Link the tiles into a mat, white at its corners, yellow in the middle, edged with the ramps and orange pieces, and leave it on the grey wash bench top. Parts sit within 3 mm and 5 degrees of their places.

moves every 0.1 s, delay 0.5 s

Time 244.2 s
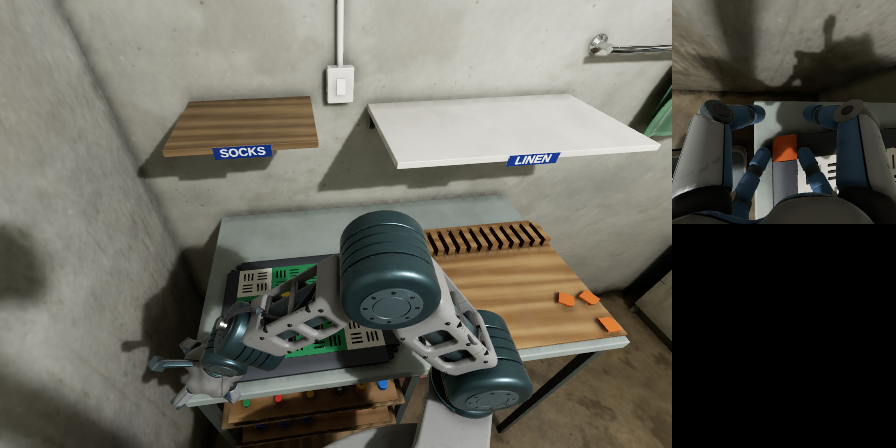C543 R430669318457588519556510582066t500455657i545500657m500540658r460500658e510563302

R500490500
R500490498498500500500
R499493497497500500500
R498497495495500499500
R497499492493500499500
R496500490491500499500
R496500491491500499500
R497501492492500499500
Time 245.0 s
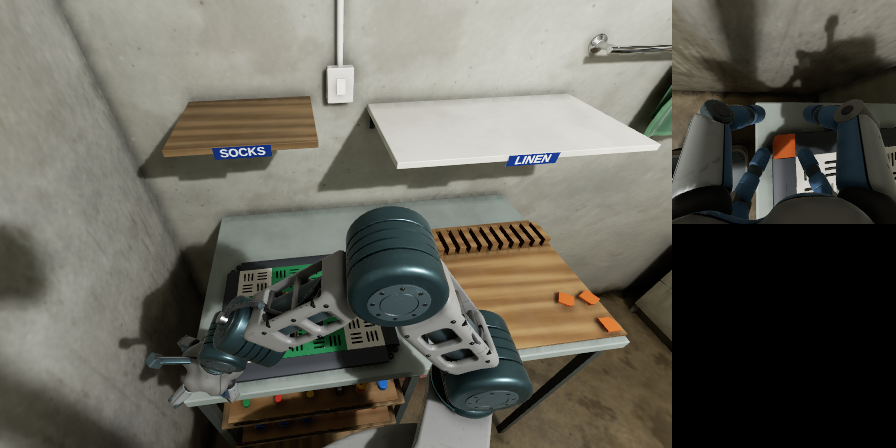C543 R430666318457588517556512582067t500455657i545500657m500541658r460500658e512561302

R498503494494500499500
R498505496
R499507499
R502506501
R504503503
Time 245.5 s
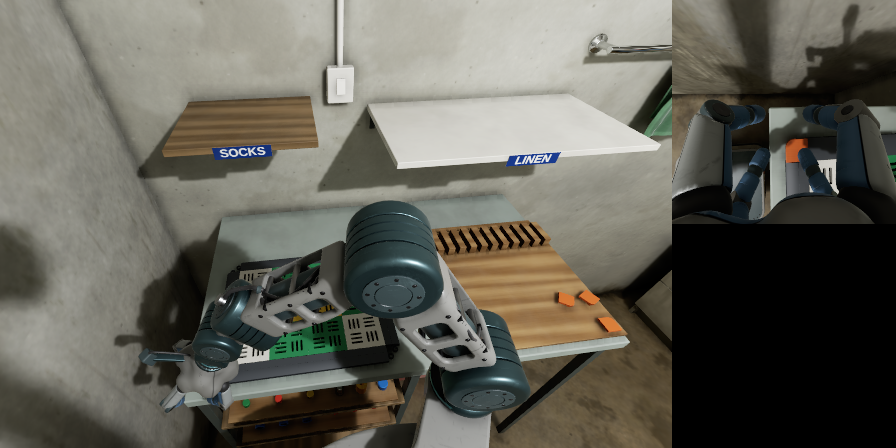C543 R428666313458591505557522579067t500455657i545500657m500541658r460500658e511562305

R505500503
R504500503m500502500
Rm500501500
R501500501
Rm500501500
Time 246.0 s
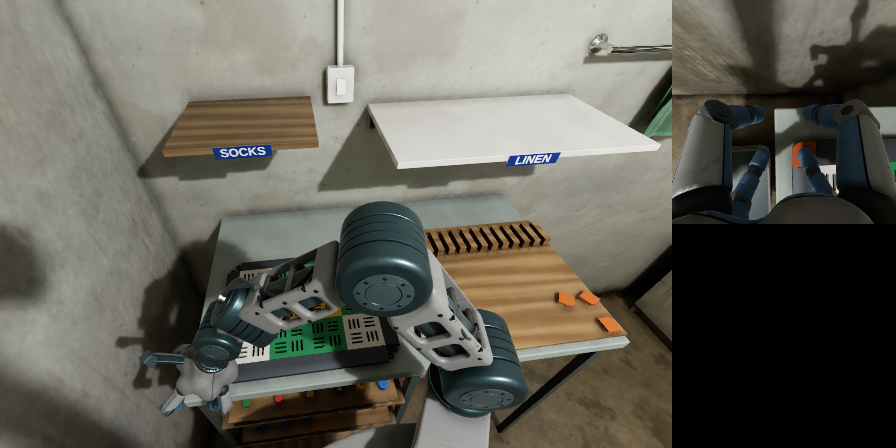C543 R428668312459591503557524579066t500455657i545500657m500540658r460500658e510562306

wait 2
R500492500m500505500r495500500
R500484501m500506500
R500477505505500501500m500504500
R501476509509499501500m500501500
R507479514511498501500
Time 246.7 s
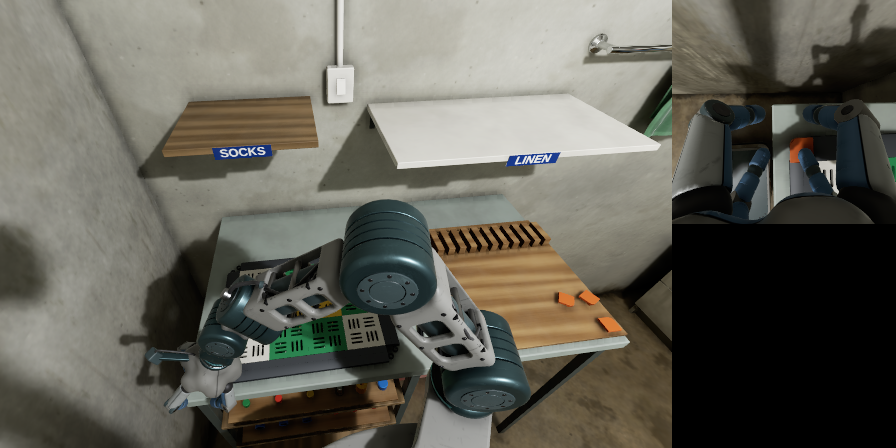C543 R429668313459591503557524579067t500455657i545500657m500541657r460500658e511562306

R516484520511497500500m500499500
R529489526507496500500
R539494529503495499500
R546498531501494498500
R548499531500494498500
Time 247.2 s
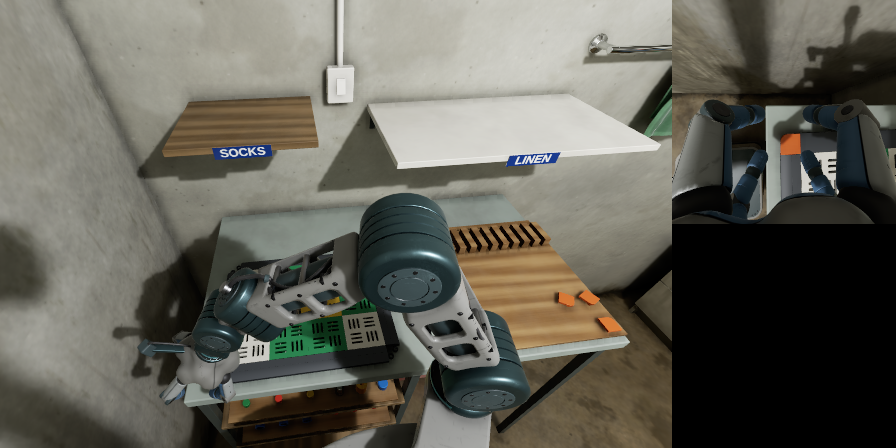C543 R430658317458590511555516582072t500455657i545500657m500546658r455500658e517558304

R549499530499494498500
R550499530498494498500
R549499531498493498500
R549499531498493498500
R550499529499494498500
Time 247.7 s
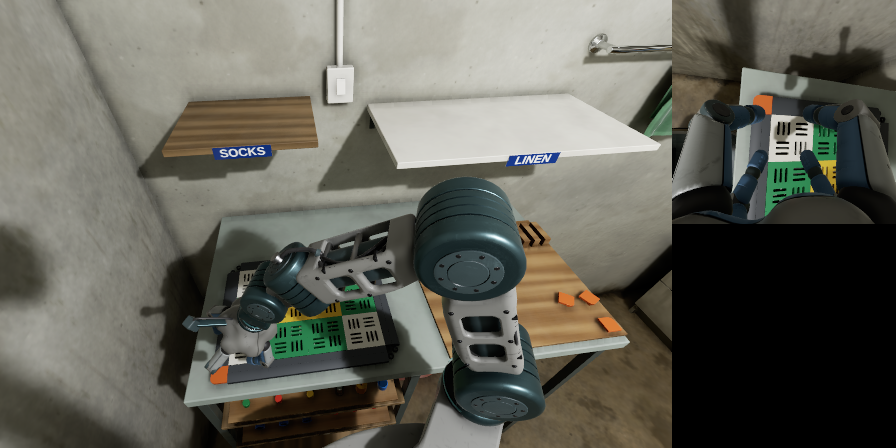C543 R450655332458590513548509587071t500455657i545500657m500545658r455500658e533554306

R551499528499494498500
R551499526499494498500
R552500526499493497500e520505504
R553500524499493497500
R554499521498493498500
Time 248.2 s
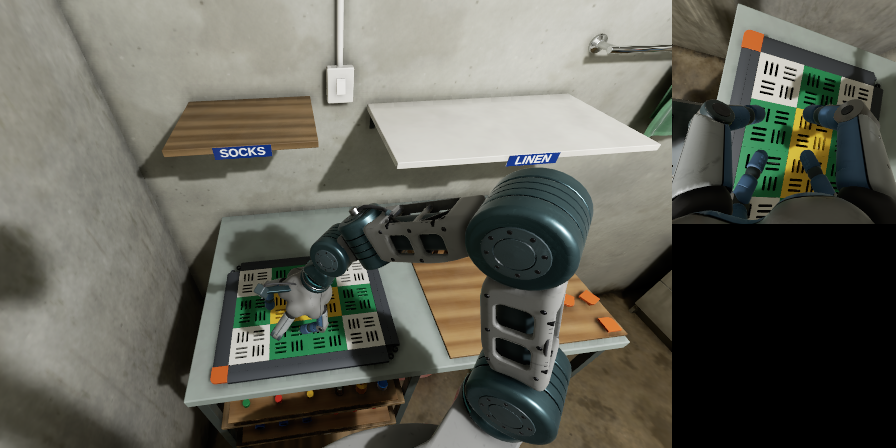C543 R476654347459591506537511592071t500455657i545500657m500545658r455500658e548552307

R553499520498494498500
R554500519499494498500
R555499516499493498500
R556499515499493497500
R555500514499493497500
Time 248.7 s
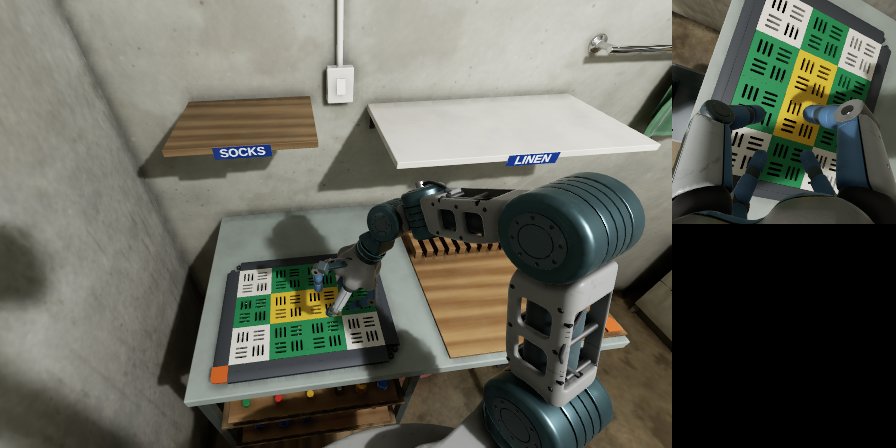C543 R503654359462592499526511596071t500455657i545500657m500545658r455500658e558554310

R555499512499494498500
R556499510498494498500
R557499509498493497500e522511508
R557499508499493497500
R557499505499493498500
